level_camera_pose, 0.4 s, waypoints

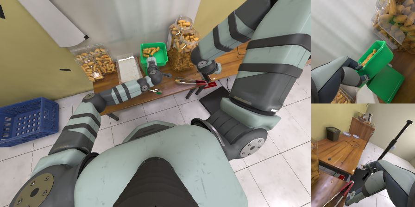R 299 489 394, 0 91 40, 99 -5 11, 81, tips 13 -10 103, 18 89 104, 3 90 105, -11 90 102. L -20 532 469, -9 87 49, 18 49 -85, 0, tips 11 -34 104, 18 -44 105, 8 -45 106, -8 -36 47. Camera 671, 0 93 36, 100 0 0
R575622348500591540599495511081t500500500i500500500m500500500r500500500 L495633367491587549518549415000t500500500i500500500m500500500r500500500

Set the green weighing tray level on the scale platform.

L495635367487588545513546412000t501474486i499514494m496513492r500501501
